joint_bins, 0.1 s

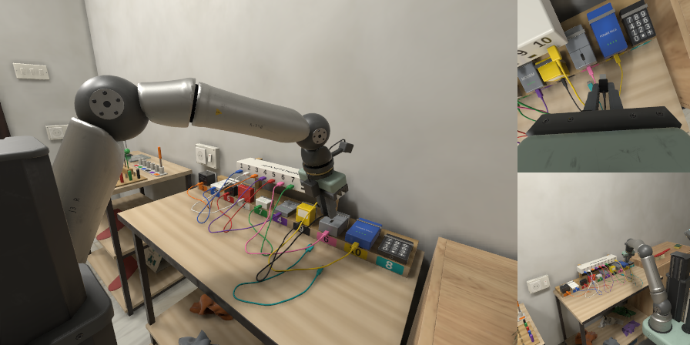R joints 87 22 -34 85 18 56 -16, -181 -559 145, -12 -35 -93, -95 31 1, 16. Torso joints 247. Base. Camera -393 -30 423, 62 -72 -31, -76 -65 2

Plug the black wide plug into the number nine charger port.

127 128 133 125 131 131 120 1 128 128 128 128
